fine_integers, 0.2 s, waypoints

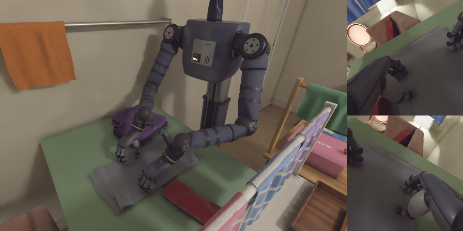R 565 -51 820, 11 19 -98, 98 -16 8, 43, tips 15 18 124, 21 76 125, 4 76 125, -12 76 122, -28 78 109. L 590 106 820, 5 -21 -98, -99 15 -8, 42, tips 15 -18 125, 21 -75 126, 4 -76 125, -13 -76 121, -28 -78 109. Base. Camera 905 490 1441, -65 -55 -53, -66 75 3
56541,-5052,82015,-23110,-19911,-3221,4315,1464,1784,12446,2111,7574,12522,362,7624,12515,-1240,7612,12159,-2792,7797,10925,58964,10604,82033,19572,-23030,2947,4241,1531,-1825,12487,2094,-7550,12559,406,-7582,12514,-1253,-7605,12147,-2786,-7837,10949,0,0,0

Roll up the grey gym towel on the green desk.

56768,-5087,81717,-22989,-19954,-3189,4305,1462,1755,12392,2097,7619,12500,365,7631,12512,-1243,7596,12157,-2787,7780,10926,59186,10525,81729,19556,-22992,2897,4278,1537,-1758,12492,2099,-7563,12566,412,-7572,12517,-1256,-7590,12146,-2702,-7879,10943,1,0,0
